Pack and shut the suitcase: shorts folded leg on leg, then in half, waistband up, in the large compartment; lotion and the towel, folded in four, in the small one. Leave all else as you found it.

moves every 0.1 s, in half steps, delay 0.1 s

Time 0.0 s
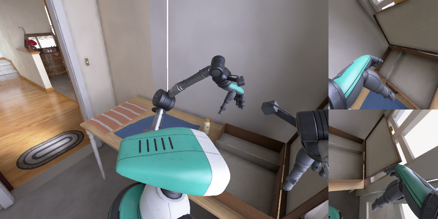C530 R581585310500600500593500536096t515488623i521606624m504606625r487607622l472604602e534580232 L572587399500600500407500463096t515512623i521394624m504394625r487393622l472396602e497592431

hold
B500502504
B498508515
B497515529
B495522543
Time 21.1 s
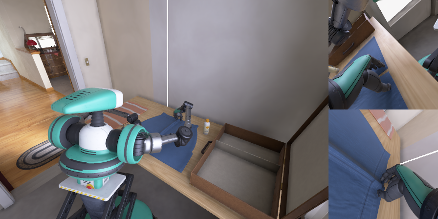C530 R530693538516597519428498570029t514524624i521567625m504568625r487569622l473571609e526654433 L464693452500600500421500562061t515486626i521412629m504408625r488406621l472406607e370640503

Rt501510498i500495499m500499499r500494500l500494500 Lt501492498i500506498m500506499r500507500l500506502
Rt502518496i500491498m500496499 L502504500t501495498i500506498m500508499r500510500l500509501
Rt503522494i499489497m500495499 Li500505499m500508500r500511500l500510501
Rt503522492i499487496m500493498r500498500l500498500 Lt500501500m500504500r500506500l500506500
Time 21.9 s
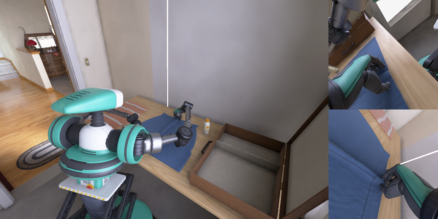C530 R530693538515597519428498570003t516543621i520561624m504560623r487560622l472562609e526654434 L464693452500600499421501562054t515485624i521416626m504415625r488416621l472414609e370641503

Rt500498501m500500501r500497500l500497500 Lt500511499
Rt500497501i500498500m500500501 Lt500508499i500499500l500499500
Rt500497501 Lm500498500
Rt500497501 Lt500499501i500499500m500500499r500503500l500503501
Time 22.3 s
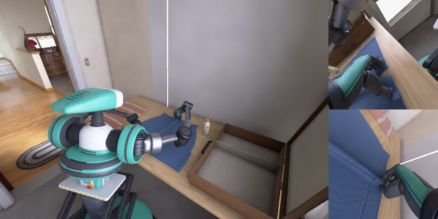C530 R530693538515597519428497570006t516540622i520560625m504561625r487557622l472559609e526654434 L464693452500600499421501562074t515500624i521410626m504411626r488409621l472408608e370641503

Rt500495501i500501500m500501500r500503500l500503500 Lt501485501i500505500m500503499r500506500l500504501
Rt500494501i501503500r500506500l500506500 Lt501472499i500512500m500507499r500505500
Rt500494501m500502500r500506500l500506500 Lt502461494i500518499m500510499
Rt500495502i501503501 Li500516498m500511499r500505500l500502499
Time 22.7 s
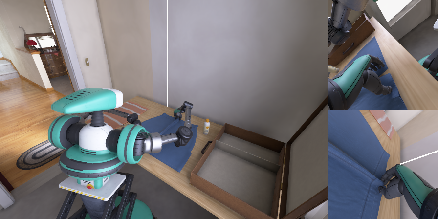C530 R530693538515597519428498570011t515535623i521560625m504562625r487559622l472561609e526654434 L464693453500600499421501562059t515489625i521415626m504414625r488414621l473415610e369640503

Rt500495501i500503501 Lt501486496i500512498m500512499r500510500l499507499
Rt500495501 Lt500502501i500507499m500510500r500514500l499511498
Ri500503501 Lt499507503i500503500m500507501r500513500l499511498
Lt499508503i500501501r500509500l500507499
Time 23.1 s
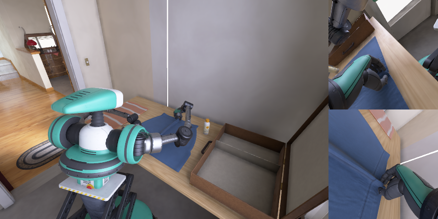C530 R530693538515597519428498570016t515532624i521561625m504563625r487563622l472565609e526654434 L464693452500600499421501562017t517462620i521431624m504428624r488424622l473425610e370641503

Rt501497501i500504501 Lt499506502i500500501m500502501r500506500l500505500
Lt500505501m500502500r500504500l500504500
Rt501497501i500504501 Lt500503501m500502500r500503500
Lr500502500l500502500
